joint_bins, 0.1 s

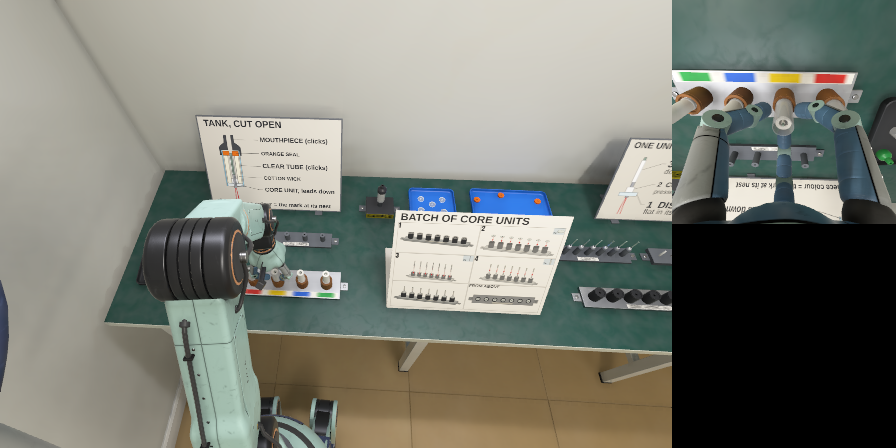R joints -5 17 118 -3 35 -52, 393 32 82, -1 -2 -100, 50 86 -2, 32, tips 0 -25 146, 20 11 146, -20 12 146. Torso joints 218. Base. Camera -31 -171 996, 54 4 -84, 4 -100 -2

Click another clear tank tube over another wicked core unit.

128 128 128 128 128 128 68 128 128 128 128 129 129 128 128 128 128 128 128 128
